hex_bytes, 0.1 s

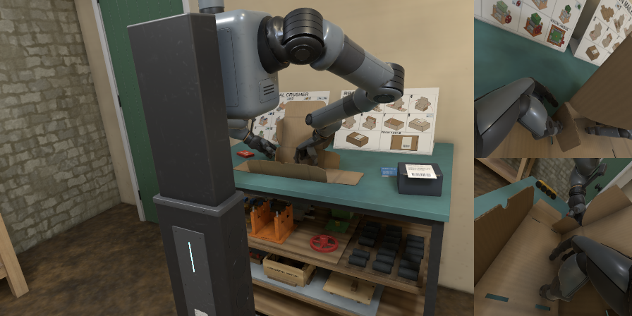R 246 464 1254, 1 100 1, -68 0 74, 36, tips 17 10 124, 27 81 125, 6 44 67, -13 41 59. L 137 439 1377, 58 46 -67, -49 -45 -74, 16, tips 16 -23 123, 25 -68 125, 6 -44 75, -13 -40 67. Base. Camera 482, -3 30 95, 99 10 0

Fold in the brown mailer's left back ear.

800800800800800800CA68008008008008008008008008008008008008257FD834822810836E148017F17FB80581A800800800800800800800800800800
